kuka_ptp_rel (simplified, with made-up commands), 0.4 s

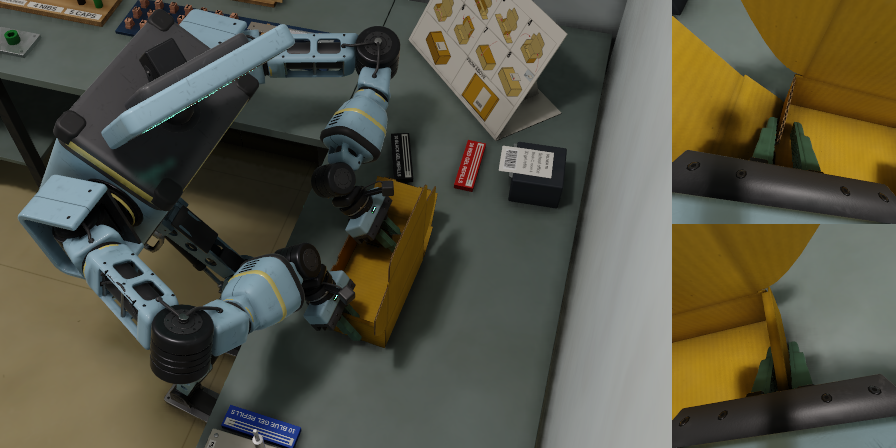R joints 133 30 -117 118 -128 68 -81, 544 -118 829, 57 1 -82, 2 -100 0, 15. L joints 122 31 -107 121 -143 81 -78, 544 105 836, 69 2 -73, 3 -100 0, 20. Torso joints 343. Base. Camera 890 -834 2229, -28 54 -80, 91 41 -4

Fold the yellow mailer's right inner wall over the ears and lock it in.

R: PTP_REL {A1 -0.01, A2 -0.05, A3 0.00, A4 -0.03, A5 0.01, A6 0.02, A7 0.01}
L: PTP_REL {A1 3.61, A2 2.44, A3 3.92, A4 4.32, A5 8.66, A6 1.85, A7 -2.06}
